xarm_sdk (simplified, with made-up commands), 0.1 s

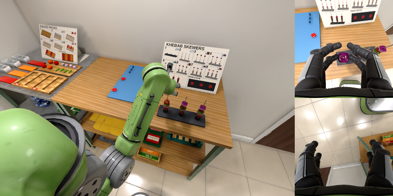R 369 -438 759, 0 0 -100, 0 100 0, 126, tips 18 -74 147, 18 74 147, -18 74 147, -18 -74 147. L 569 171 1070, 70 2 -71, 2 -100 0, 12, tips 18 15 145, 18 -13 144, -18 -21 146, -18 20 146. Base. Head 29 46. Camera 102 38 1488, 61 33 -72, 48 -88 0
right.set_servo_cartesian([368.6, -438.2, 759.4, 179.9, -0.1, 180.0])
right.set_gripper_position(850)
right.move_thumb(18.4, -73.8, 146.7)
right.move_index(18.4, 73.7, 146.7)
right.move_middle(-18.4, 73.7, 146.7)
right.move_ring(-18.4, -73.7, 146.7)
left.set_servo_cartesian([569.3, 170.6, 1069.8, -179.9, -44.7, 1.2])
left.set_gripper_position(81)
left.move_thumb(18.4, 14.6, 145.0)
left.move_index(18.4, -13.4, 144.0)
left.move_middle(-18.4, -21.1, 146.2)
left.move_ring(-18.4, 20.4, 146.3)
base.move(0.0, 0.0, 0.0)
head.move(28.5, 45.9)

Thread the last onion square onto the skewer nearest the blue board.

right.set_servo_cartesian([369.0, -438.4, 759.2, 180.0, -0.1, 180.0])
right.move_index(18.4, 73.6, 146.7)
right.move_middle(-18.4, 73.6, 146.7)
left.set_servo_cartesian([587.3, 171.0, 1068.0, -180.0, -44.8, 1.1])
left.set_gripper_position(77)
left.move_thumb(18.4, 14.4, 144.9)
left.move_index(18.4, -13.1, 143.9)
left.move_middle(-18.4, -13.1, 144.0)
left.move_ring(-18.4, 13.3, 144.0)
base.move(0.0, 0.2, 0.0)
head.move(28.4, 45.9)
